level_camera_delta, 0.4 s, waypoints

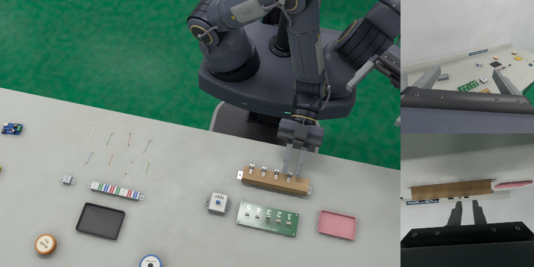R 204 1049 450, -26 39 -88, 96 0 -28, 21. L 338 783 485, -73 16 -67, -67 4 74, 110. Camera 1102, -2 88 47, 100 3 0

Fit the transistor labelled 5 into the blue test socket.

R498510493500500500500 L500500500500500500500
